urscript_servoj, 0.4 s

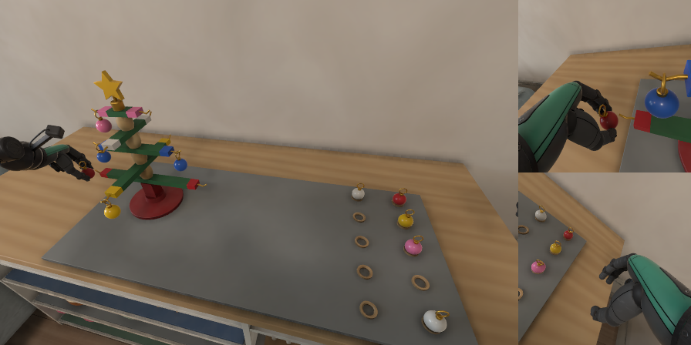R joints 56 82 -44 113 67 -63 33, 519 -359 185, 0 1 -100, 100 0 0, 48, tips 15 15 124, 24 78 126, 6 78 125, -10 40 66, -22 39 59. L joints 57 76 -53 55 91 -35 17, 566 668 104, 28 -19 -94, -78 -62 -10, 26, tips 15 -24 124, 23 -65 126, 7 -66 126, -10 -42 57, -21 -41 52. Torso joints 221. Base. Head 14 30. Camera 155 23 523, 75 21 -62, 24 -97 -4
servoj([0.9822, 1.4259, -0.7731, 1.9738, 1.1748, -1.1033, 0.5738]) # right
rq_move(127) # right
set_thumb([0.015, 0.015, 0.124]) # right
set_index([0.024, 0.078, 0.126]) # right
set_middle([0.006, 0.078, 0.125]) # right
set_ring([-0.010, 0.040, 0.066]) # right
set_little([-0.022, 0.039, 0.059]) # right
servoj([0.9878, 1.3213, -0.9317, 0.9686, 1.5962, -0.6072, 0.3023]) # left
rq_move(185) # left
set_thumb([0.015, -0.024, 0.124]) # left
set_index([0.023, -0.065, 0.126]) # left
set_middle([0.007, -0.066, 0.126]) # left
set_ring([-0.010, -0.042, 0.057]) # left
set_little([-0.021, -0.041, 0.052]) # left
set_torso([0.221])
set_base([0.000, 0.000, 0.0000])
set_head([0.2498, 0.5214])

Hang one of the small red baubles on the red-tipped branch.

servoj([0.9823, 1.4250, -0.7733, 1.9730, 1.1747, -1.1037, 0.5734]) # right
set_index([0.024, 0.079, 0.126]) # right
set_little([-0.021, 0.039, 0.059]) # right
servoj([0.9624, 1.2652, -0.9481, 0.9434, 1.5167, -0.4711, 0.3191]) # left
rq_move(223) # left
set_thumb([0.016, -0.031, 0.123]) # left
set_index([0.023, -0.061, 0.125]) # left
set_middle([0.007, -0.062, 0.124]) # left
set_ring([-0.010, -0.042, 0.058]) # left
set_head([0.2477, 0.5220])
